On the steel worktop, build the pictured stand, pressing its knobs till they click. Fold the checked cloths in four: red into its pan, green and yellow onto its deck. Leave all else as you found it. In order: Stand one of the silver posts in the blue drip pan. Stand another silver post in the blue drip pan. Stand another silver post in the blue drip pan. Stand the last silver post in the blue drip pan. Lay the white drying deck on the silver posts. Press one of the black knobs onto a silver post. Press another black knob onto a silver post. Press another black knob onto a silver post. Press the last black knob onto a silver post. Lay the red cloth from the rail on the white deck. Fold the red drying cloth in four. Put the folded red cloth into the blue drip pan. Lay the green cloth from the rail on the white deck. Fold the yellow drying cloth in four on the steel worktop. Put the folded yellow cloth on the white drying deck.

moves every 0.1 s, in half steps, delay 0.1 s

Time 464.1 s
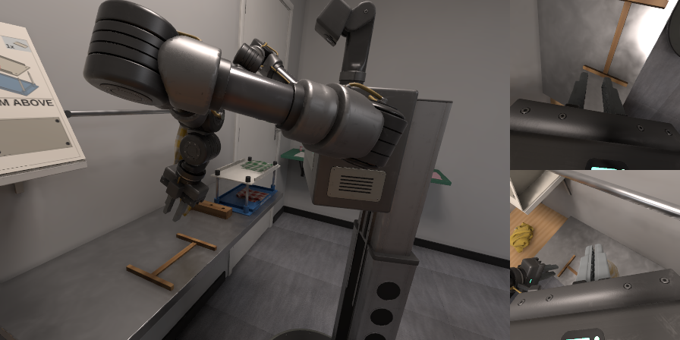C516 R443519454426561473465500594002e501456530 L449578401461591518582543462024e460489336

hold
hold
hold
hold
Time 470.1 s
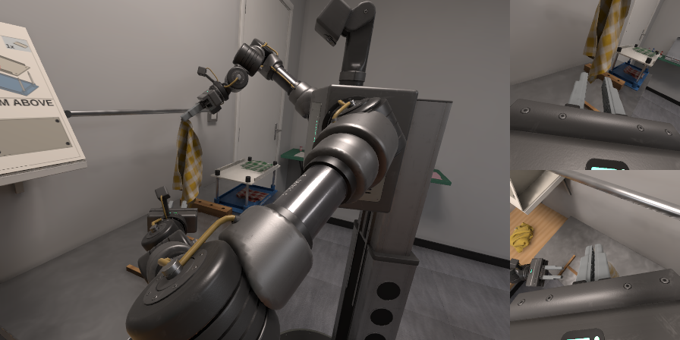C516 R443519454426561473465500594002e501456530 L451574412482504598598500518024e492545292

hold
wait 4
L501500503
hold
hold
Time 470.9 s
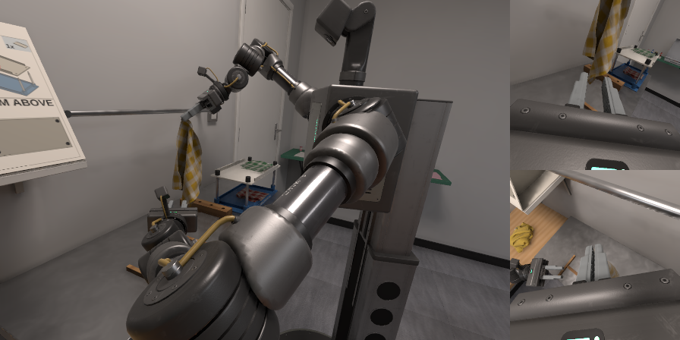C516 R443519454426561473465500594002e501456530 L451574412482504598598500518024e492545292

hold
hold
hold
hold
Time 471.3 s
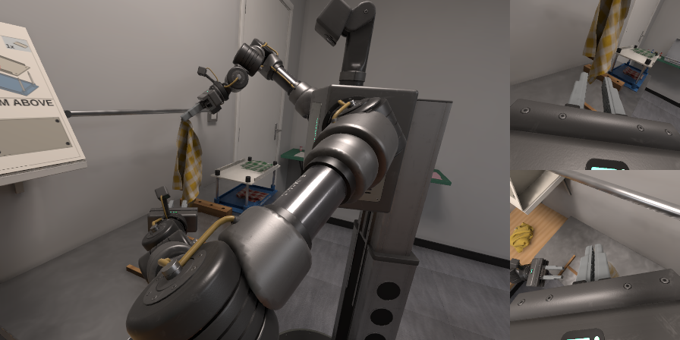C516 R443519454426561473465500594002e501456530 L451574412482504598598500518024e492545292

hold
hold
hold
hold
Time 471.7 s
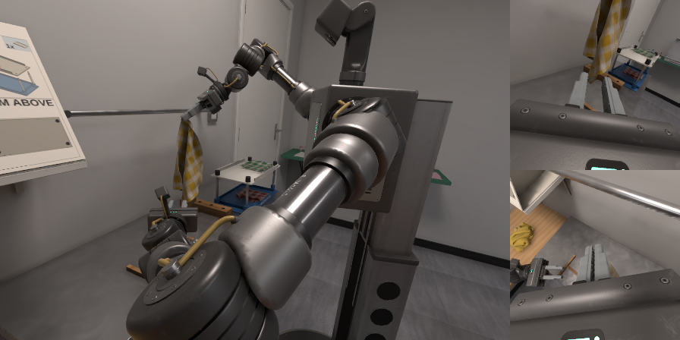C516 R443519454426561473465500594002e501456530 L451574412482504598598500518024e492545292

hold
R499500502499502497500
R501500503497508496500
R500500504496516494500
R502500505495520491500 L501500498
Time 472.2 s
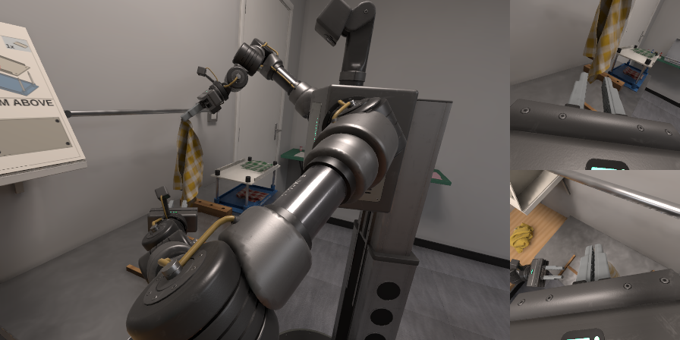C516 R443519454426562474467501594002e501456530 L451574412482504598598500518024e492545292

R502500505493524488500
R502502505493526488500
R501502507493528488500
R501502507493528488500
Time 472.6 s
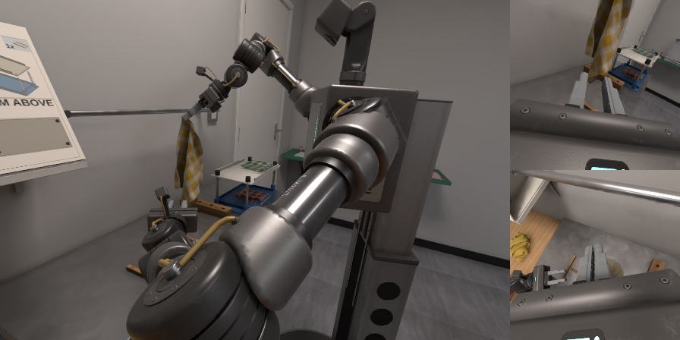C516 R443520455427566482482507598002e501452524 L451574412482504598598500518024e492545292

R501502507493528488500
R504502506493528488500
R504500506493528488500
R504502506493528488500e504482473
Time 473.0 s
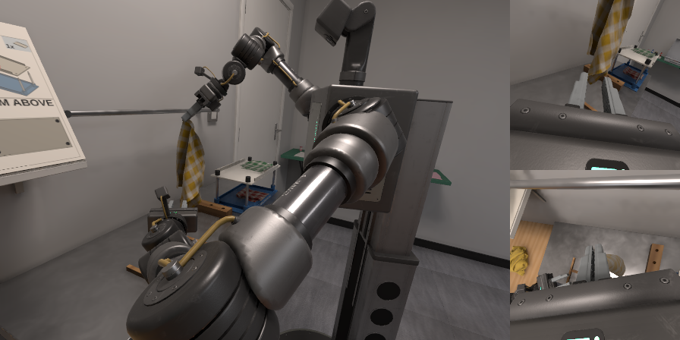C516 R444520456431572492502513599002e501449518 L451574412482504598598500518024e492545292

R504502506490528489500e511476472
R504502506489528490500e516472472
R504500506488528492500
R504500506487528494500
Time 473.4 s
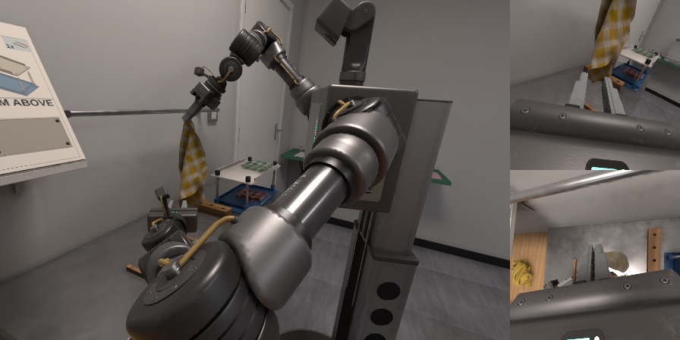C516 R444520458436577500522518596002e502445512 L451574412482504598598500518024e492545292

R504500506487528496500
R501502507487528496500e502494487
R504502506487526496500e509486482
R505502504487526496500e515480478
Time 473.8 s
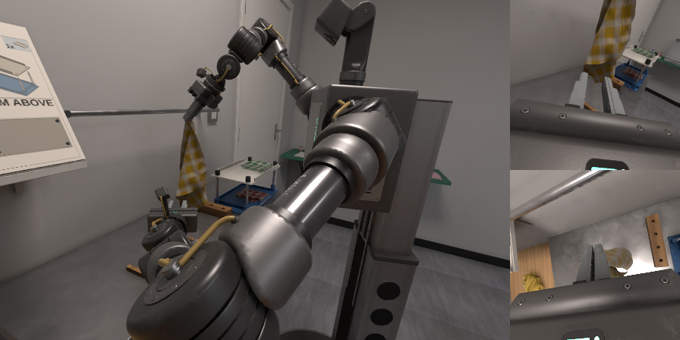C516 R445521459439579505541526588002e503443509 L451574412482504598598500518024e492545292

R505500504487528496500 L500500500502500501500
R504500506487528496500
R504500506487528496500
R504502506487528496500
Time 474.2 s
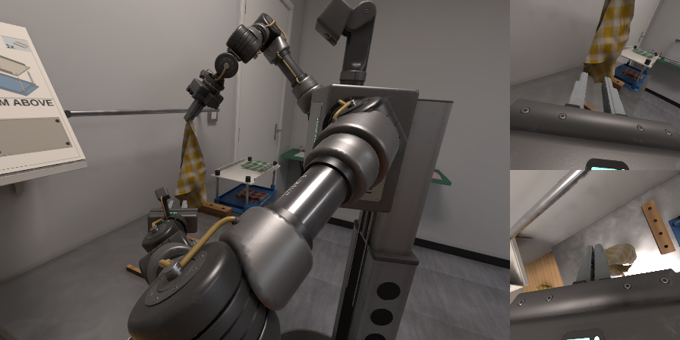C516 R445521460443581509557532576002e505441506 L451574412482503598598500518024e492546292

R504502506487528496500
R505502504488528497500
R505502504489528495500e507490486
R505502504487528494500e515484483
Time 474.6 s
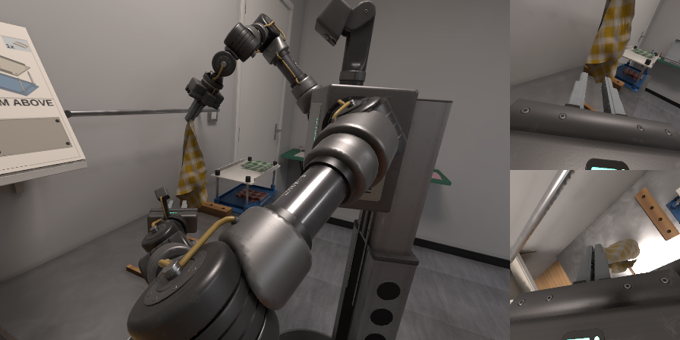C516 R446521461447584512571536561002e504441505 L451574412482503598598500518024e492546292

R503500504487528496500
R505500504487528498500
R504502506489528499500
R502502505489528499500
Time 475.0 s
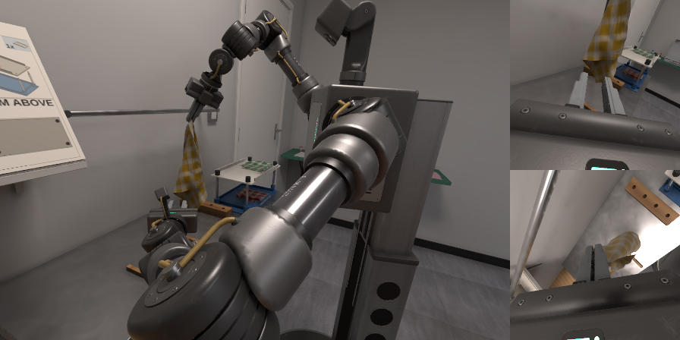C516 R447521462452586515582539542002e505440503 L451574412482503598598500518024e492546292

R502500505489530499500
R503500504489530499500e499498488
R503500504491530500500
R503500504491530500500e506492483
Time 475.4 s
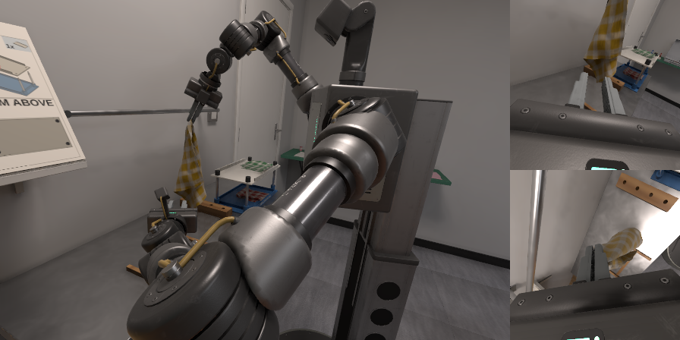C516 R447522463456588517589540522002e504440502 L451574412482503598598500518024e492546292

R503502504491530500500e510490483
R503502504489530499500
R502500505489530499500
R502500505489528499500
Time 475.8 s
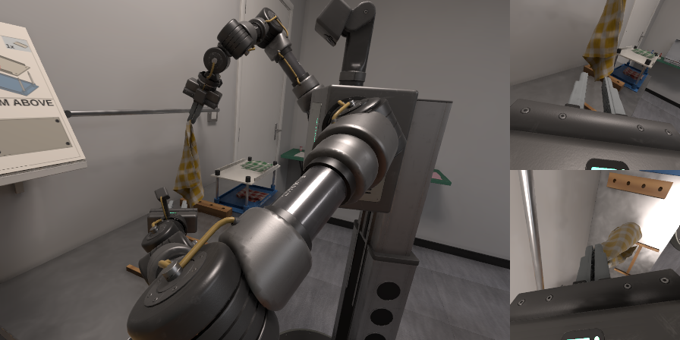C516 R448522463459589521591541501002e506439498 L451574412482503598598500518024e492546292

R504502506491528500500
R505502504491530500500e497500492
R503502504491530500500
R503500504491530500500
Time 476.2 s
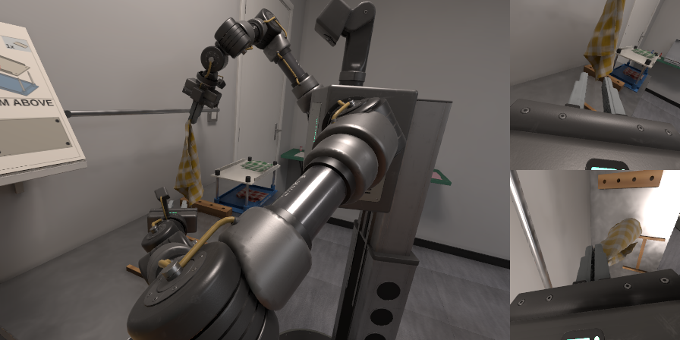C516 R448522464464591522589541480002e505439498 L451574412482503598598500518024e492546292

R504502502491528500500e501498494
R503502504491526500500e510490489
R501500503492520498500
R502500501494514499500
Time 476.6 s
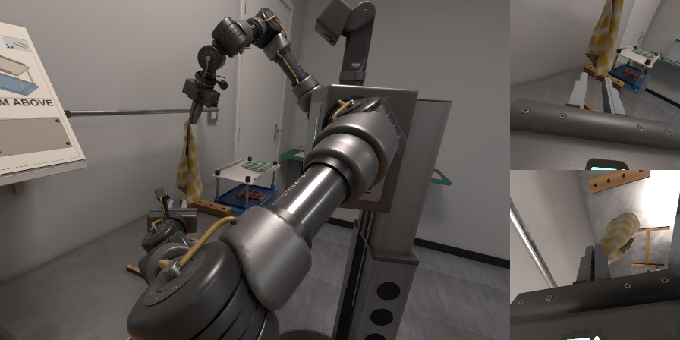C516 R449523465468592523583539461002e505439496 L451574412482503598598500518024e492546292

hold
hold
hold
hold
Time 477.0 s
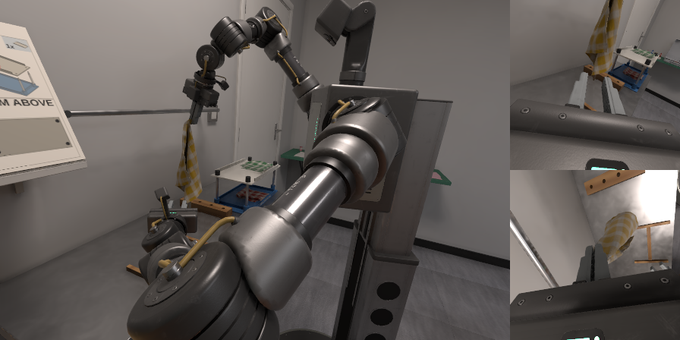C516 R449523465470593523581537455002e505439497 L451574412482503598598500518024e492546292

hold
hold
hold
hold
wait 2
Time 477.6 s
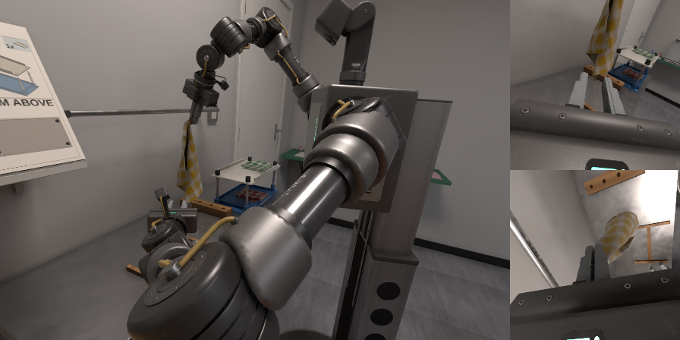C516 R449523465470593523581537455002e505439497 L451574412482503598598500518024e492546292

hold
hold
hold
hold
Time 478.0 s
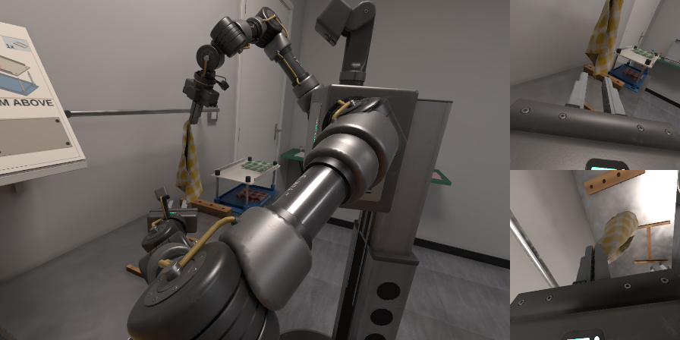C516 R449523465470593523581537455002e505439497 L451574412482503598598500518024e492546292

hold
hold
hold
hold
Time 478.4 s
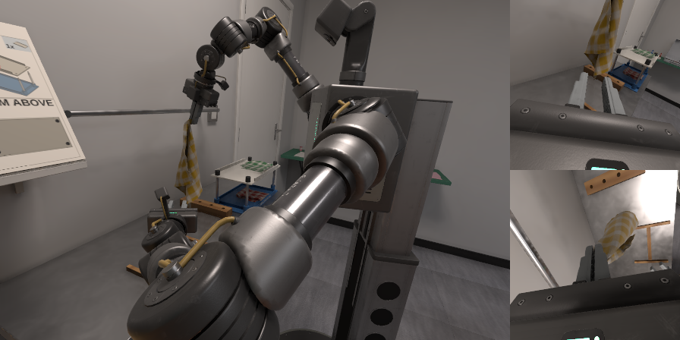C516 R449523465470593523581537455002e505439497 L451574412482503598598500518024e492546292

hold
hold
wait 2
R500498500500502500492 L501498503498498499500
R498498499499506502500 L501496507496494498500
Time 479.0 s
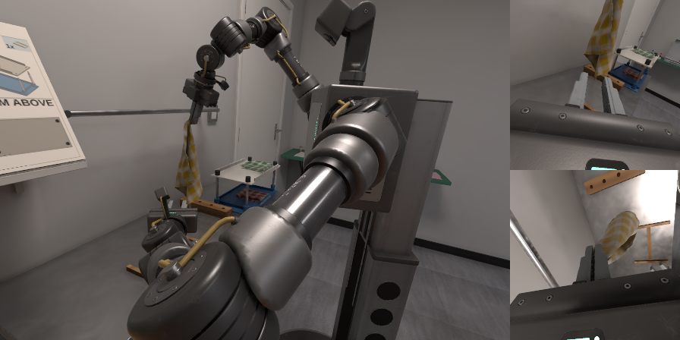C516 R449523465470593523581537455002e505439497 L451574412482503598598500518024e492546292

R496500498497510501500 L501494512495490497500
R495500496496512503500 L503492517491486496500
R494500495495512502500 L502492519488482497500
R492500494494514504500 L501490521488480497500e488494507
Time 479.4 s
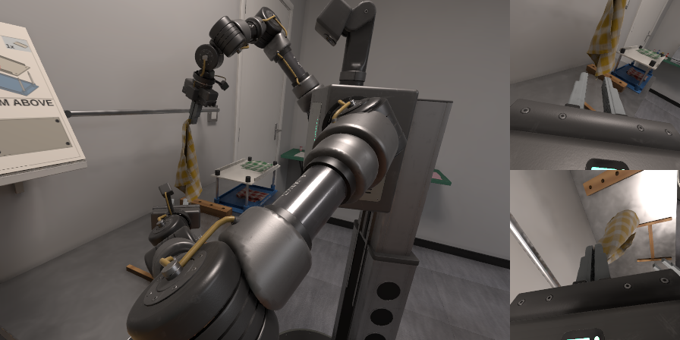C516 R448523465471593523578537450002e504439496 L451573414476507597597499524024e492546292

R492500494494514504500 L501490521488480497500e487496509
R494500495496514505500 L501488521489482495500
R494500495496514503500 L502490519489482495500
R494500495495516502500 L502490519490482497497
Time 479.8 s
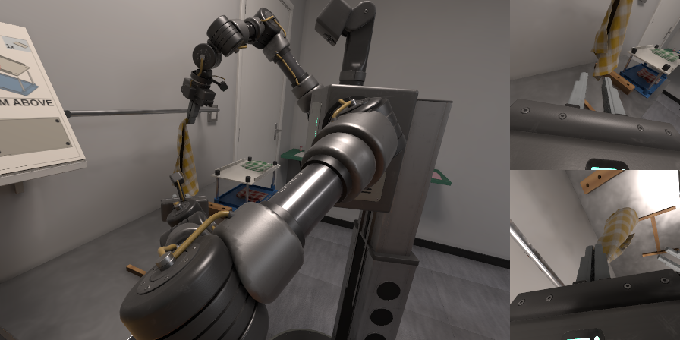C516 R447523463470593523572537441002e503440495 L451571418464516592593499537024e489545294

R492500494495516502500 L501490521490480497500
R491500496494514504500 L500490522489480495500
R493500497496514505500 L498490523490480493500
R493500497494514504500 L493488523490480493500
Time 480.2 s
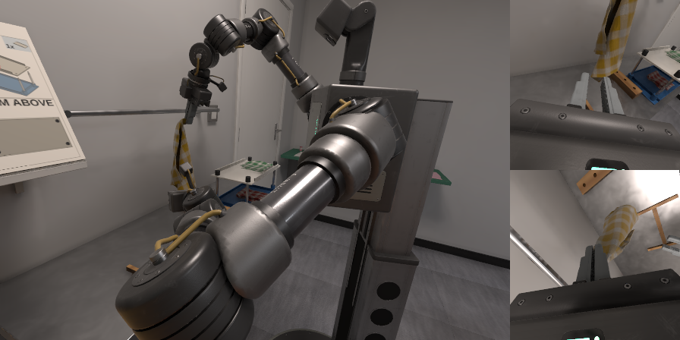C516 R445523462471593522565536433002e502441494 L451570422453523585587499548021e486547299

R494500495495514502500e498500490 L490490522492480494500
R491500496495514502500 L488490521492480494500
R494498495496516503500 L487492523492480494500
R494500495496516505500 L488490525490480493500
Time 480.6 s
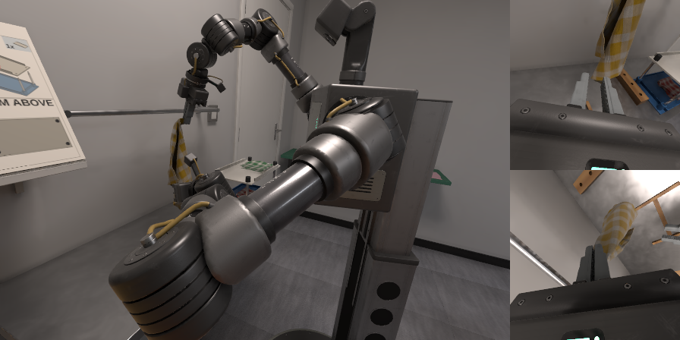C516 R444523461472593522558535426002e501441493 L450568426443530577580499560021e480548306

R494500495494514504500 L490492526490482493500
R491500496494514504500 L490490526491482491500e438440564
R493498497495514502500 L494494526491482491500e428404576
R493498497496514503500 L492492521492482494500e424368588
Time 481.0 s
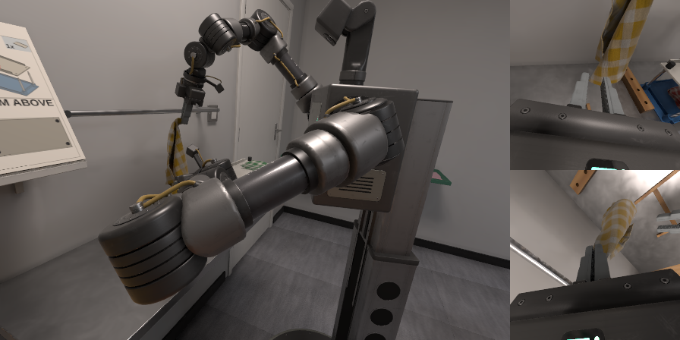C516 R442523460472593521549533419002e500443492 L447566431436538567572499570021e471543317

R495500497496510503500 L491494514493486497500
R498500499496506503500 L490496506495490497500
L494500499
L495502496499496497500
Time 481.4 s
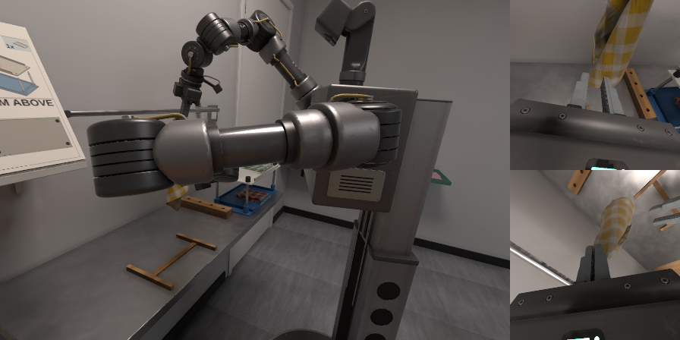C516 R441523460472594521542532415002e499443491 L446564435431542559565500576021e459519334

R499500497
hold
hold
L501502503
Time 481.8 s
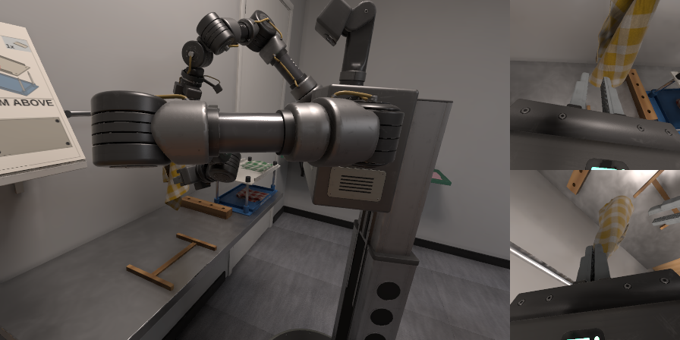C516 R441523459472594521542532415002e499443491 L445564434430543558564500577021e457513337

hold
R501498503
hold
hold
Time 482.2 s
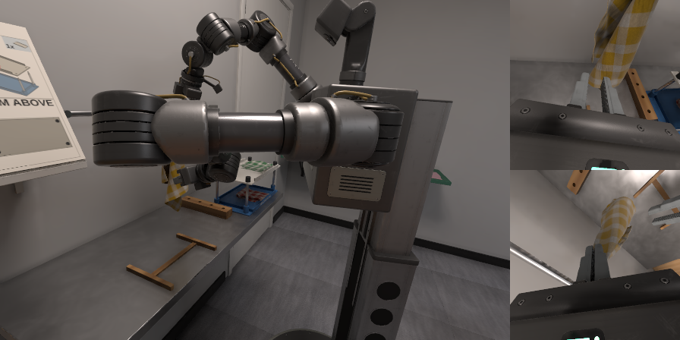C516 R441523460472594521542532415002e499443491 L445564434430543558564500577021e457513337

hold
hold
hold
hold
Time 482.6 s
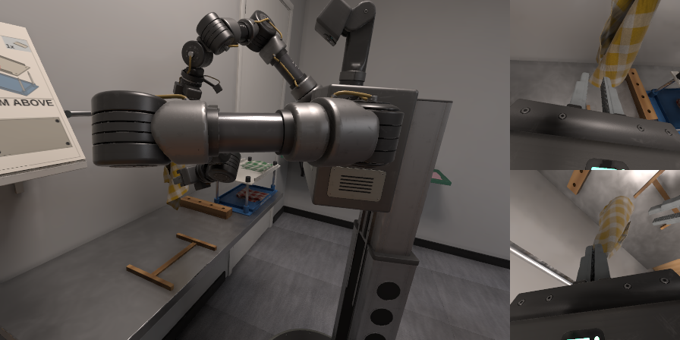C516 R441523460472594521542532415002e499443492 L445564434430543558564500577021e457513337

hold
hold
hold
hold
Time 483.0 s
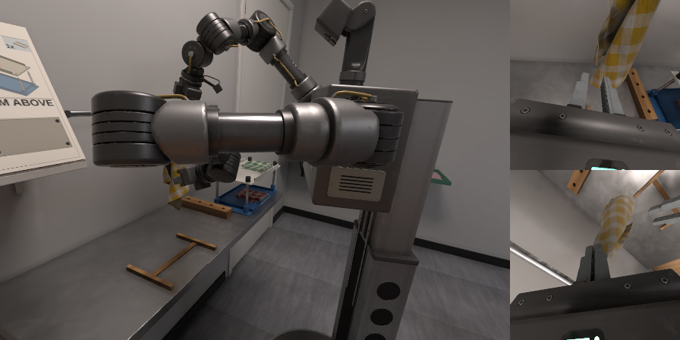C516 R441523460472594521542532415002e499443492 L445564434430543558564500577021e457513337

hold
hold
hold
hold
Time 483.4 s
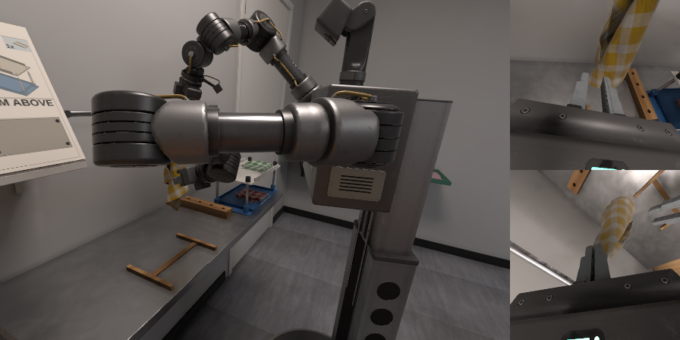C516 R441523460472594521542532415002e499443492 L445564434430543558564500577021e457513337

hold
hold
hold
hold
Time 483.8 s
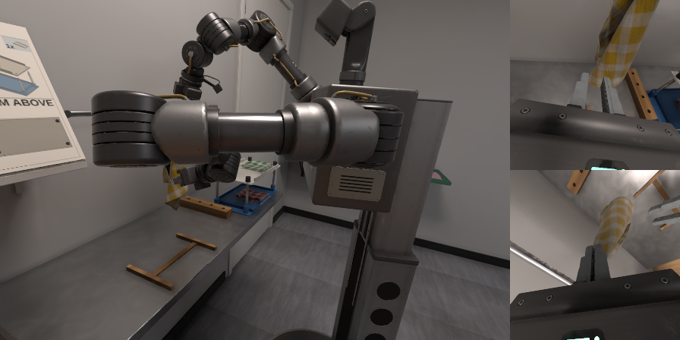C516 R441523460472594521542532415002e499443492 L445564434430543558564500577021e457513337

hold
hold
hold
hold
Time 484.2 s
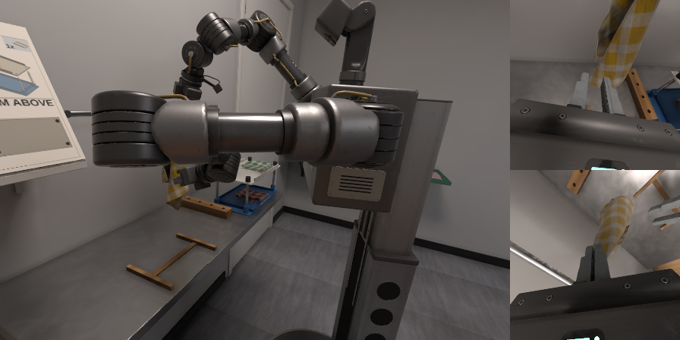C516 R441523460472594521542532415002e499443492 L445564434430543558564500577021e457513337

hold
hold
hold
hold
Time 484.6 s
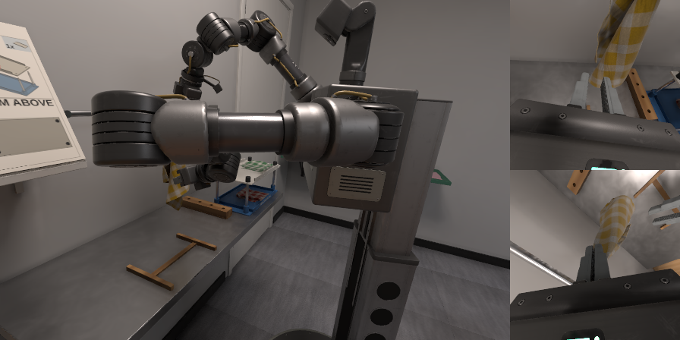C516 R441523460472594521542532415002e499443492 L445564434430543558564500577021e457513337

hold
hold
hold
hold
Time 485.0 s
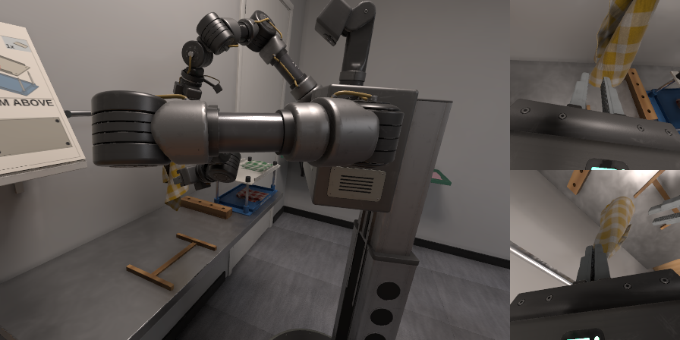C516 R441523460472594521542532415002e499443492 L445564434430543558564500577021e457513337

hold
hold
hold
hold
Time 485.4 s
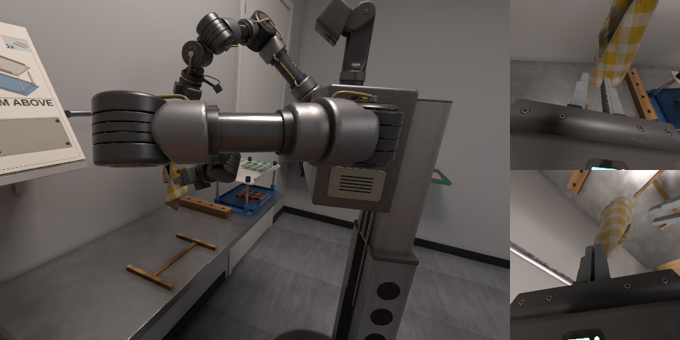C516 R441523460472594521542532415002e499443492 L445564434430543558564500577021e457513337

hold
hold
hold
hold
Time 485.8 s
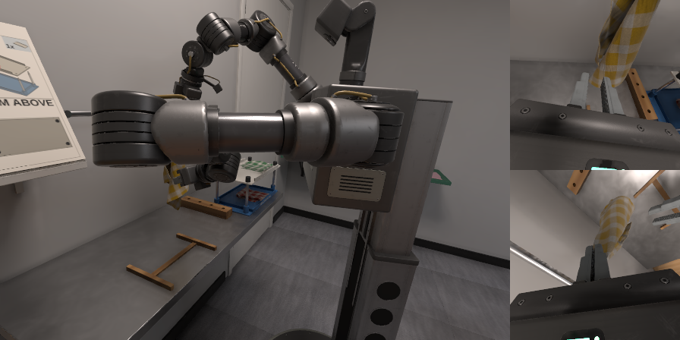C516 R441523460472594521542532415002e499443492 L445564434430543558564500577021e457513337

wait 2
L498500504500500500497
L495500506500498500500
L491502514500496500497
L487502518500494500500e489456559
L482504523500492500500e490458573
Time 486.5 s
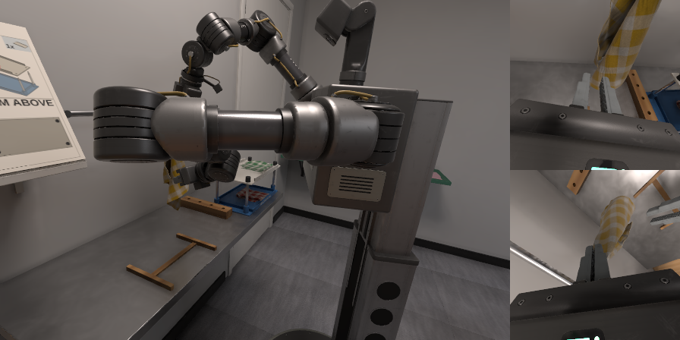C516 R441523460472594521542532415002e499443492 L444564435430543557563500578017e457511340

L478500523499490502500e494464581
L481502522499490502500e497486572
L482502520499492502497e498504555
L484504515500494500500e497518530
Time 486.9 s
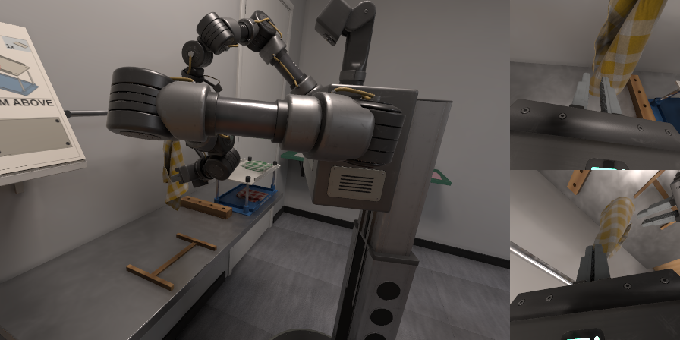C516 R441523460472594521542532415002e499443492 L441565440426542553558500581017e455505354

L489502508500496500500e497520516
L494500504e499514506
L499500502500498500500e501508507
hold
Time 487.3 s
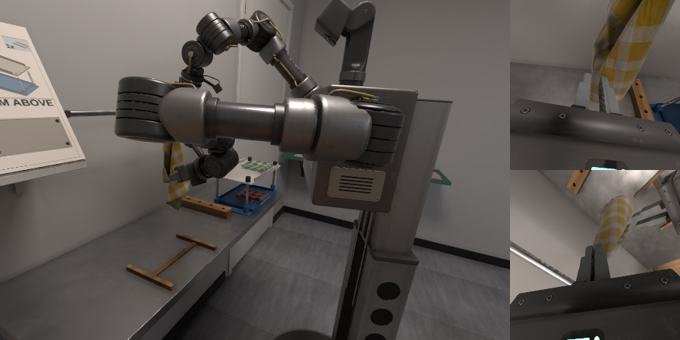C516 R441523460472594521542532415002e500443492 L439565442425542551556500583014e455508358

L500498500
hold
hold
hold
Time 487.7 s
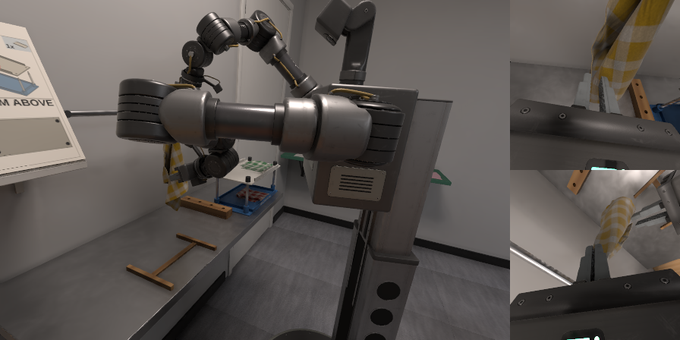C516 R441523460472594521542532415002e499443492 L439565442424542550555500583014e455509359

hold
hold
hold
hold
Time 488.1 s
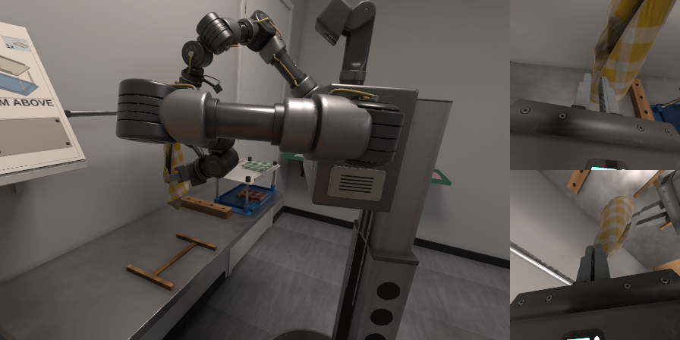C516 R441523460472594521542532415002e499443492 L439565442424542550555500583014e455508359

hold
hold
hold
hold
hold
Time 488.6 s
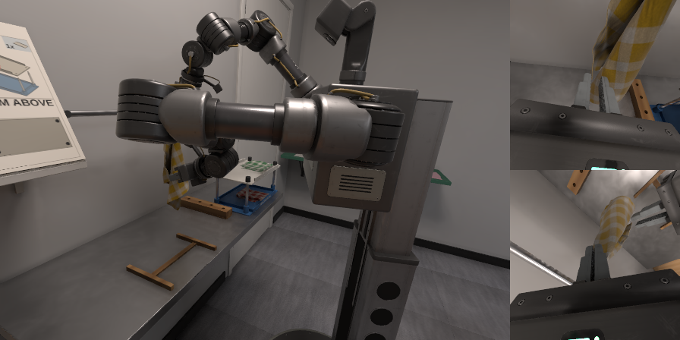C516 R441523460472594521542532415002e499443492 L439565442424542550555500583014e455508359

hold
hold
hold
hold
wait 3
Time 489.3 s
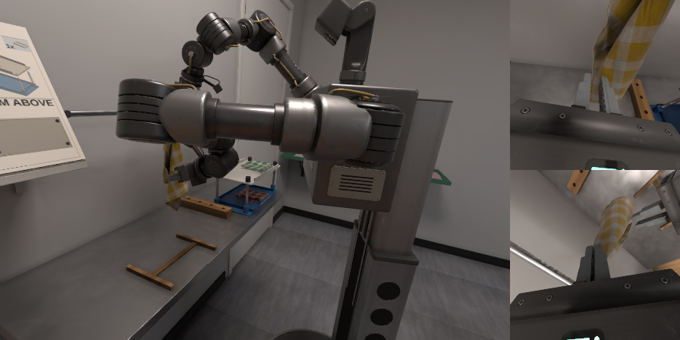C516 R441523460472594521542532415002e499443492 L439565442424542550555500583014e455508359

hold
hold
hold
hold
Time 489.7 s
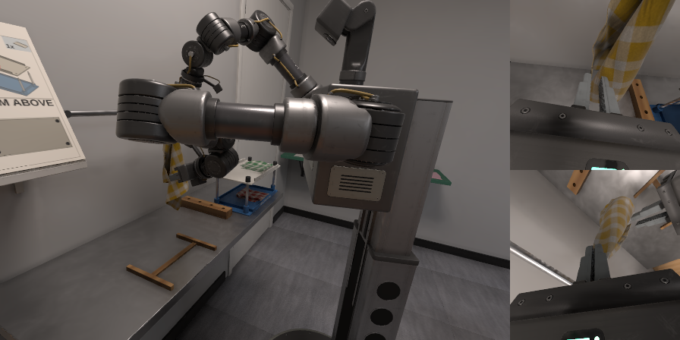C516 R441523460472594521542532415002e499443492 L439565442424542550555500583014e455508359

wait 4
L496500500e501508489
L490502502e500514478
L485506504e501518470
L481506507e501516470
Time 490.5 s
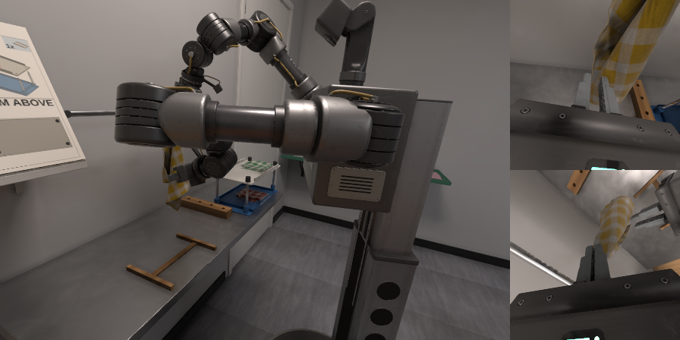C516 R441523460472594521542532415002e499443492 L437565442424542550555500583014e455510357

L479508507e501510474
L477508511
R502500501 L478508514
L481508513
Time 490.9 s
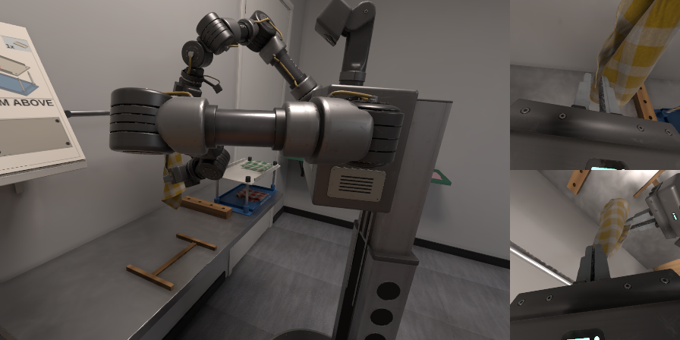C516 R441523460472594521542532415002e499443492 L433567444424542550555500583014e455512352

L488508512
L492504507
L496502503
hold
